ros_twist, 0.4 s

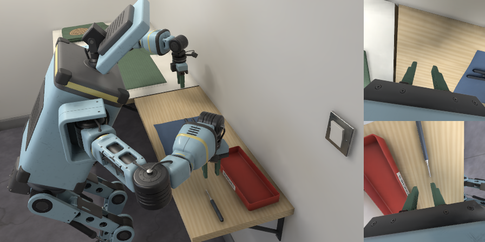R 443 -360 79, 0 -1 -100, -100 -1 0, 32. L 523 300 92, 0 -1 -100, 1 -100 1, 38. Base. Camera 119 -1259 936, 21 81 -55, 96 -28 -5

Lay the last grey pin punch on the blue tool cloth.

right_twist: {linear: {x: -0.042, y: -0.210, z: -0.021}, angular: {x: 0.01, y: 0.00, z: 0.02}}
right_gripper: {position: 0.032}
left_twist: {linear: {x: 0.000, y: 0.000, z: 0.000}, angular: {x: 0.00, y: 0.00, z: 0.00}}
left_gripper: {position: 0.038}
cmd_vel: {linear: {x: 0.000, y: 0.000}, angular: {z: 0.000}}
